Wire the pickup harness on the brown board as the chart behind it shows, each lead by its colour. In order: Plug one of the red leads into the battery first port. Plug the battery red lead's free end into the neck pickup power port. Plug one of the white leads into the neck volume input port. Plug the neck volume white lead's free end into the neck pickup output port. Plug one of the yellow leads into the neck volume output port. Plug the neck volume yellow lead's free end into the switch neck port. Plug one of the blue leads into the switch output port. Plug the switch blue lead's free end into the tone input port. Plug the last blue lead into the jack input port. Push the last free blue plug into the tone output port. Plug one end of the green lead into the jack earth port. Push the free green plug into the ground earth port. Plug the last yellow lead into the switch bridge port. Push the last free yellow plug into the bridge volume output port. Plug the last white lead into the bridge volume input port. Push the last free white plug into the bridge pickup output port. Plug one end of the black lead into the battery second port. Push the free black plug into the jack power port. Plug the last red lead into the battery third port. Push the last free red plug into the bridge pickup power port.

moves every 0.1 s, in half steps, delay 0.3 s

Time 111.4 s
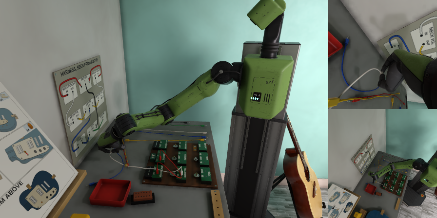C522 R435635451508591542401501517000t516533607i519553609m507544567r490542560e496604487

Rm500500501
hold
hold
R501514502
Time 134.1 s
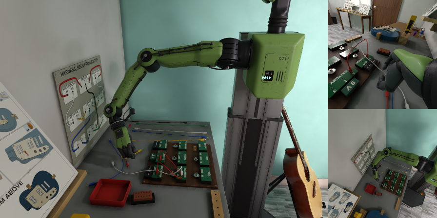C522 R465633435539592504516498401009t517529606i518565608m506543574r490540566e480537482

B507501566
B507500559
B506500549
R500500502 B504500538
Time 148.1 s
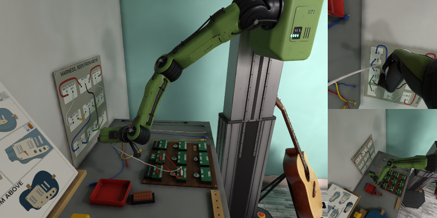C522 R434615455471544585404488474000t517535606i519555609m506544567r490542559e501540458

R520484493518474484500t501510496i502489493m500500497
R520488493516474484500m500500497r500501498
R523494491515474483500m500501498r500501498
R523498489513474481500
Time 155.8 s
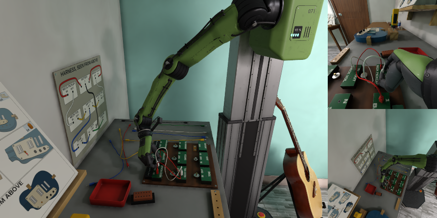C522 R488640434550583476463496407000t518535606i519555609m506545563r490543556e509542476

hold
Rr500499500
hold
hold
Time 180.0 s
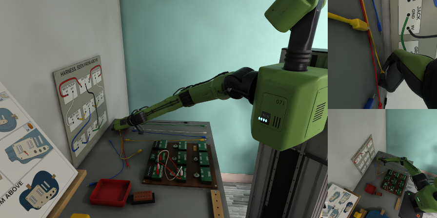C522 R426651537471566569405489471000t516535605i519556608m506543573r490540565e528588508

R502502504t501505498m500500497r500500497
R502496504
R500488503502500501500i501494497m500500497r500501497
R499480502t501504499m500500497
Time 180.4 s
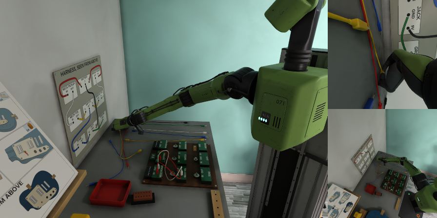C522 R426651537471566569405489471000t517535605i519555608m507544569r490540561e528588508

R501472498502500501500t501502499i501497498
R501464498504500501500m500501500r500501500
R500462500m500501501r500501501
R500464500502500501500i500497499m500500502r500500502
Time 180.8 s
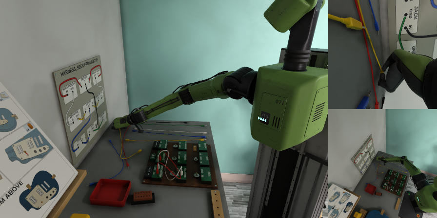C522 R426647538471565570405489471000t517535606i519555608m507544565r490541557e528583511

R501474498
hold
hold
hold
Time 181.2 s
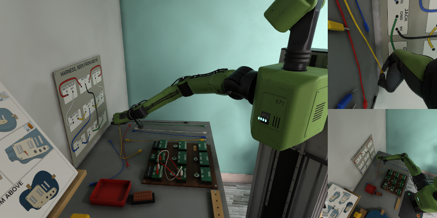C522 R425640538470564571405489470000t517535606i519555608m507544566r490542559e526575513

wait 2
R502500501
hold
R502498501
hold
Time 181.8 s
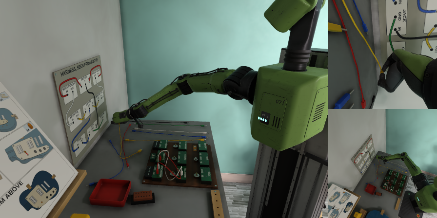C522 R425639538471564571405489470000t517535606i519555608m507544567r490541559e526572513

hold
hold
R500496500
R500488500e500488500
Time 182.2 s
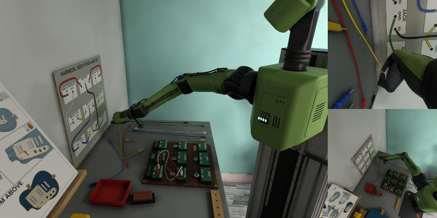C522 R426639538471564571405489471000t517535606i519555608m507544567r490541559e526571513

R501476498e501478498
R501462498e500464500
R501452498e497448500
R500446500e492432501
R500452500e493440500
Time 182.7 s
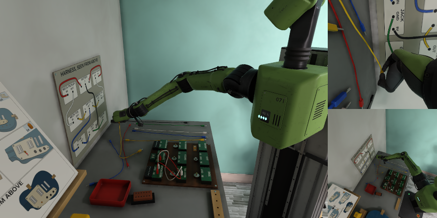C522 R426636538471564571405489471000t517535606i519555608m507544567r490541559e525568513

R501462498e500460500
R503464500e502464501
R502460501e500460500
R500458500e500456500
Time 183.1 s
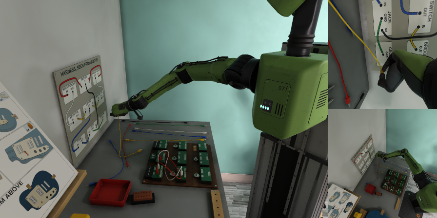C522 R426625538471564571405489470000t517535606i519555608m507544567r490541559e524556514

R501462498e500462500
R501462498e500462500
R500460500e500460500
R500460500e500460500
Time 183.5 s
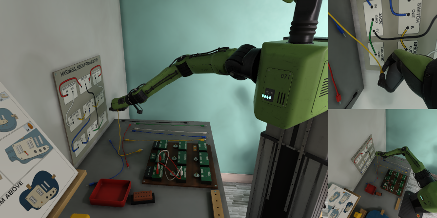C522 R426617538471564571405489471000t517535606i519555608m507544567r490541559e524547514

R501462498e502464501
R501462498e503466500
R500460500e502462501
R500460500e500460500
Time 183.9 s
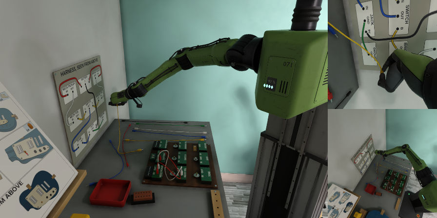C522 R426608538471564571405489471000t517535606i519555608m507544567r490541559e524538514

R500466500e503472500
R501476498e510492500
Re510502497
R500498500
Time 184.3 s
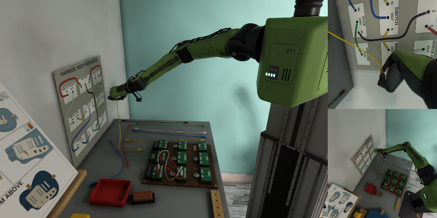C522 R426599538471564571405489470000t517535606i519555608m507544567r490541559e525529514

hold
hold
hold
R503486467502504501500
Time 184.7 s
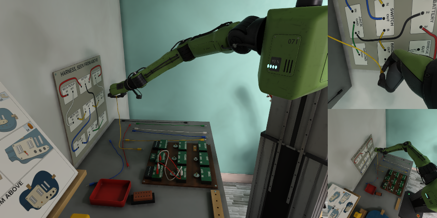C522 R426597538471564571405489471000t517535606i519555608m507544567r490541559e526529513

R504476435504506505500t499504499i501495497m500500501r500500501
R508476413501506506500t500508497i502491495r500501500
R516480402495504506500t500510496i502490494m500501499r500501498
R522486399491502506500t501511495i502489493m500500497
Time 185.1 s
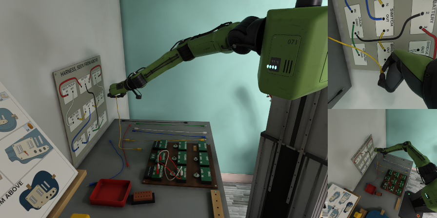C522 R426596535471564572405489472000t517535606i519555608m507544567r490541559e525528513

R526492399486498505500t502513493i502487491m500500497r500501498
R528498401481496506500t502515492i503486490m500501498r500501498
R529500402478494503500t503517490i503484488m500501498
R535504404473492502500t503519489i503482487
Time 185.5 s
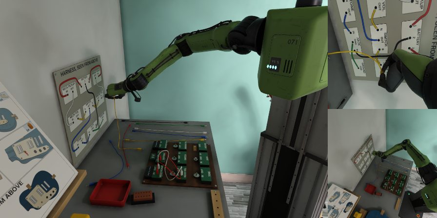C522 R428591515470564571405483475000t516535606i519555608m507544566r490542558e523523513

R537506408472492501500t503517490i503484488
R545510411471492498500t503519489i504482487
R554514415470494497500t504520487i504481485
R562516421472496494500
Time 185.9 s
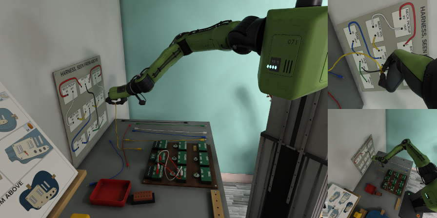C522 R435591492465574558406476474000t516535606i519554608m507545563r490543556e522520513

R569520432473500492500t503517490i503484488r500500499
R581524443476504489500
R588526456480506487500t504518488i504482486
R593530467481508486500t503516490i503484488
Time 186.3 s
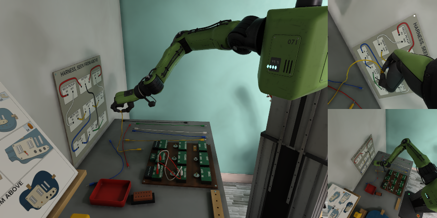C522 R446594473465585539407473476000t516535606i519554608m507545563r490543556e522520513

R595532474482510484500t503519488i503482486
R596532480480512483500t504520487i505481485
R596534482479514481500t504519488i504482486
R590536480474514481500
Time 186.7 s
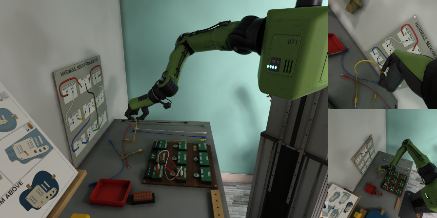C522 R465600462474593525404478484000t516535606i519555608m507545563r490543555e525523514

R584534478472512481500t504519488
R574530478472512481500
R565528477470512483500t503516491i503484489
R561526476470514483500t503513493i503487491m500500499
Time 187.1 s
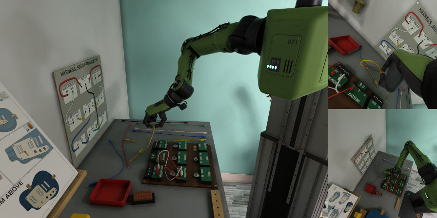C522 R486607456489599511401489497000t516535606i519555608m507545563r490543555e532529517

R560522477470514483500t502509495i502490493
R553518477472510484500
R542518474471504485500
R526522472471496485500m500500501
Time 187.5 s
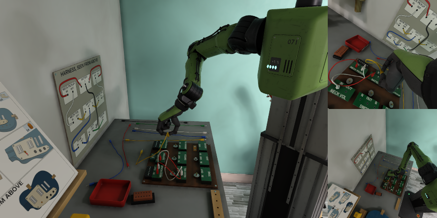C522 R501613450502599489400503508000t516535606i519555609m507545563r490543555e541533519

R511524476471486488500t502511495i502489493
R504528481470482493500t503513493i503488491
R502530484470484497500t503515492i503486490
R502532491468486503500t503517490i503484488
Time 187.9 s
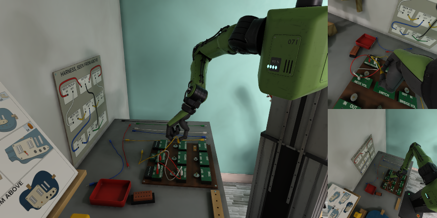C522 R511617444512594467402516509000t516535606i519554608m507545562r490543555e546534521

R504532495467490507500t503519489i504482487
R506536495471496515500t504521487i505481485
R507540490476502522500
R507538478486508522500
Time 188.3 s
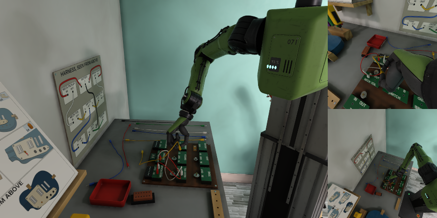C522 R512624440520583449402519493000t516535606i519554608m507545563r490543555e551537521

R506536469493512520500
R505528471498510513500t503519488i504482486
R503516480500506507500t503516491i503485490m500501499
R500508490t502511494i502489493r500501499
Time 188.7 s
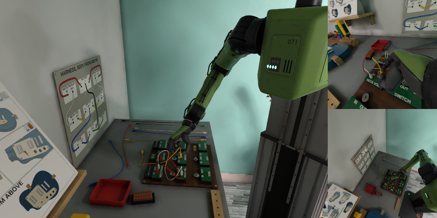C522 R513632437509575435400504491000t516535606i519555608m507545563r490543555e572553516

R500502497500502500500i502489494
Rt502511495r499500500
Rm500499500r500499501
hold
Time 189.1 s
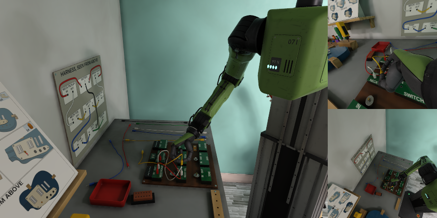C522 R513636432500574433400496496000t517535606i520554608m507546562r490544555e582563508

hold
hold
hold
hold
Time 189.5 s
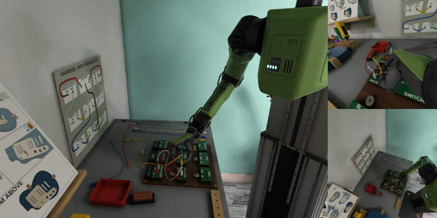C522 R513636432500574433400497497000t516535607i519554609m507545562r490543555e582562508

hold
hold
hold
hold
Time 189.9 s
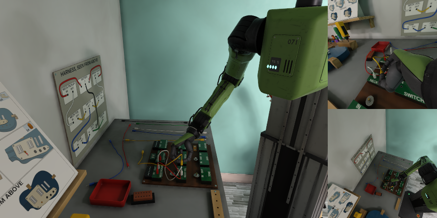C522 R513636432500574433400497497000t517536607i519554609m507545562r490543555e582562508

hold
R501506498500502500500
R501512498498506499500
R501512498
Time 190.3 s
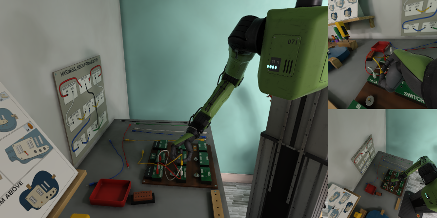C522 R513636432500574433400497497000t517536607i519554609m507545562r490543555e582562508

R501510498500502500500
R503510500500502500500
R500510500500502500500
R500508500500502500500
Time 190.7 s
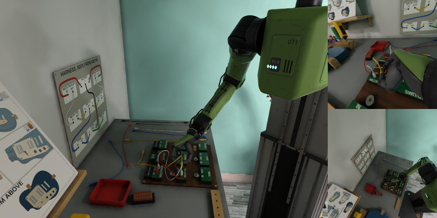C522 R513638432498574433400497499000t517536607i519554609m507545562r490543555e584564506

R502508501t502513493i503487491m500500501
R500506500t502515491i503485489
Rt502517490i504484488
Rt502519489i504482487
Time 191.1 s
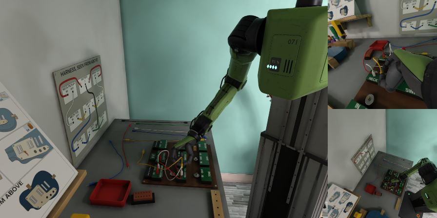C522 R513640432497574433400497501000t517535607i519554609m507545562r490543555e585566504

Rt502518489i504483487
Rt501514492i503486490m500501499r500501499
Rt502513493i503487491
Rt501510495i502489493
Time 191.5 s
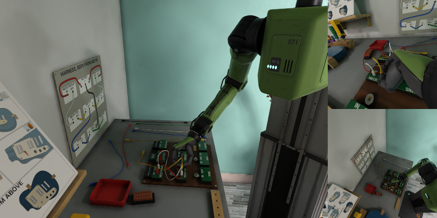C522 R513640432497574433400497501000t517535607i519554609m507545563r490543555e586566504

R500502500r500500501
R500504500500502500500
R500506500m500499501
R500506500i500490493
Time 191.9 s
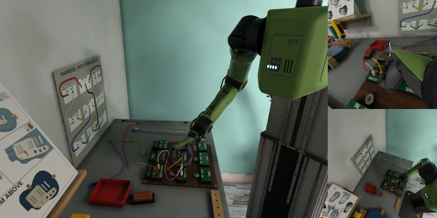C522 R513640432497574433400497502000t517535607i519554609m507546562r490544555e586566504

R500506500t501513493i501488492
Rt501515492i501486491
Rt502517491i502484489
Rt504519488i504482487
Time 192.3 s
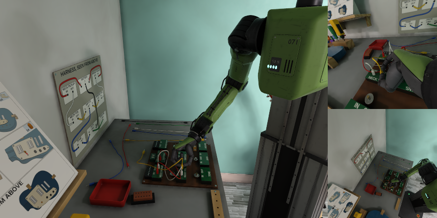C522 R514641432496574433400497502000t517535606i521554608m507545563r490544556e586567503

Rt504521487i504480485
Rt504522486i504480484
hold
hold
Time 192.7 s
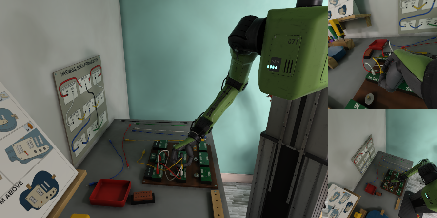C522 R513641432496574433400497502000t516535606i519554609m507545563r490544556e586567503

R500506503501502498500
R500510503
R500514503
R500516503500502500500
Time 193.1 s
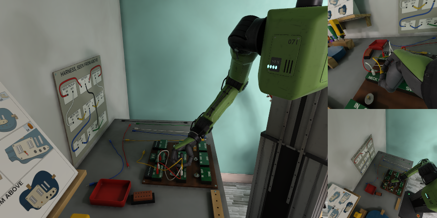C522 R513641432496574433400497502000t516535606i519554609m507545563r490544556e586567503

R500514503
R500514503501502498500
hold
hold
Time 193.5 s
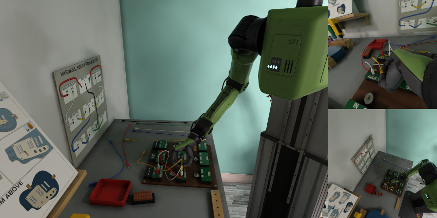C522 R513643432495574432400497504000t517535606i519554608m507545563r490544556e587568502

hold
hold
hold
hold
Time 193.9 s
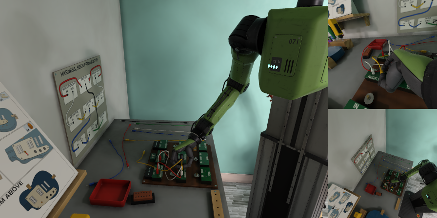C522 R513643431495574432400497504000t517535606i519555608m507545563r490544556e587568501

R503508502t503521488i503481486r500499500
R504504501500500500500t502513493i502489492m500499504r500498503
R503502500t501502500i500502498m500499509r500497506
R503502502500500500500t501498501i499506500m499501508r500496508
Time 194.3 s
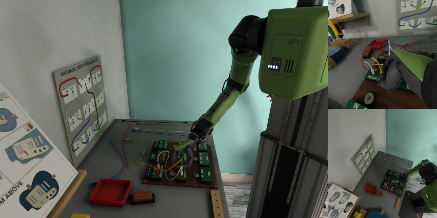C522 R513643431495574433400497504000t517535606i519555608m507545563r490544556e587568501

R502496507500500497500t501493502i499510500m499500506r500498507
R500488513499500494500t500492502i498510501m500500504r500500505
R500478520499498492500t500496500i499505500r500501502
R501470526500496487500i499500500
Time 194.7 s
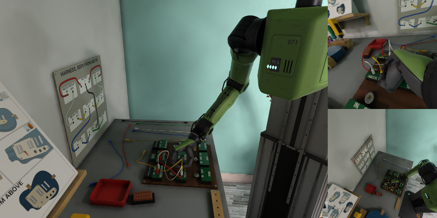C522 R514643432496574432400498504002t518535606i519559607m506545571r490539563e587567502

R502456527503496480500i500498500
R500446523509498474500
R500448517519498474500
R499452514527500481500
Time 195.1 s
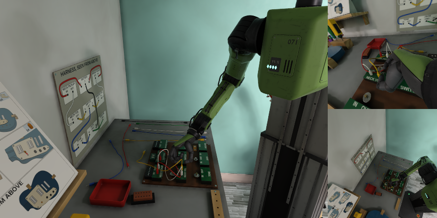C522 R514638436502574432400504502011t518529607i517566608m506544574r490540566e581561509

R502454511532500484500
R505452514534502488500
R506450512533502493500
R506452509531500496500
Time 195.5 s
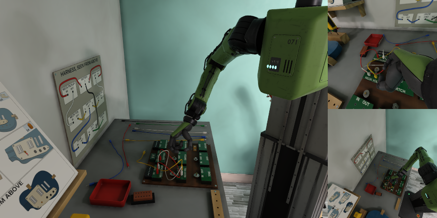C522 R515627441516580443402522503010t518529606i518564608m507544574r490540566e561543521

R502470507520500497500
R500490503
hold
hold
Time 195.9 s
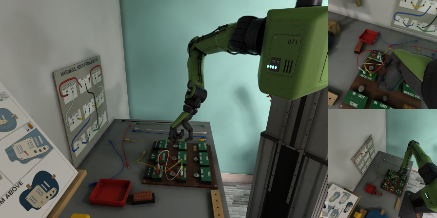C522 R516617444521591464404526511010t518529606i518564608m507544574r490540566e536526520

hold
hold
hold
hold
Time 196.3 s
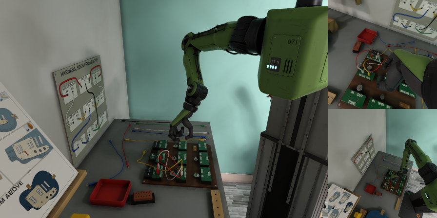C522 R516616444521592466404527512010t518529606i518564608m507544574r490540566e532523518

R500500500
hold
hold
B500500502
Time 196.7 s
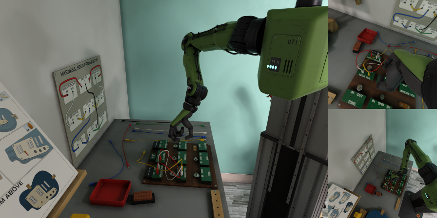C522 R516616444521592466404527512010t518529606i518564608m507544574r490540566e532523518

B501500511
B502500524
R498500499 B503500536
R497500497 B505500546
B506500556
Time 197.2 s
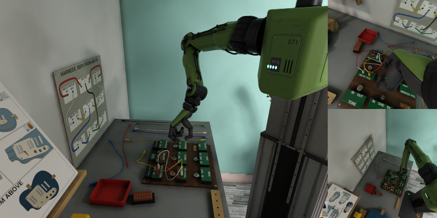C522 R515616443522592467404527510010t518529606i518564608m507544574r490540566e530523517

B506500564
B506500570
B507500574
B507501575
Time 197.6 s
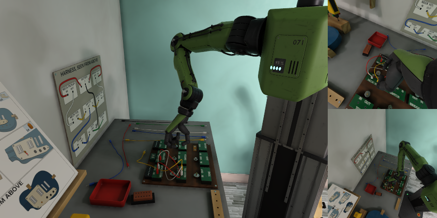C522 R511616429526592470404527497010t518529606i518564608m507544574r490540566e516523505

B507501576
B507501574
R502498499 B507500570
B506500564
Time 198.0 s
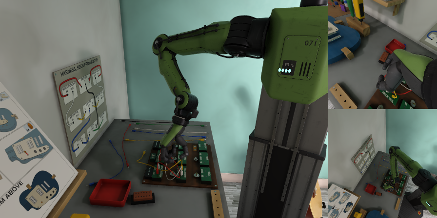C522 R508616406532592476407527476010t518529606i518564608m507544574r490540566e496523480

B506500556
B505500547
B503500536
R501500502 B502500524
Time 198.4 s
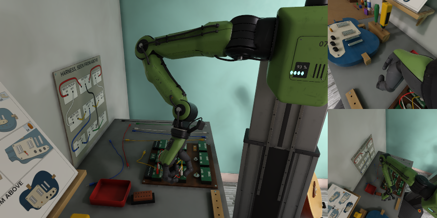C522 R510616383537592484414527457010t518529606i518564608m507544574r490540566e482522453

B501500512
hold
hold
hold
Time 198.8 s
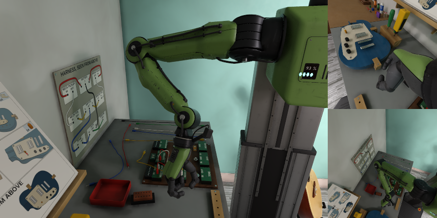C522 R513616371538592489420527447010t518529606i518564608m507544574r490540566e478522437

R500500500
hold
R500500500
hold
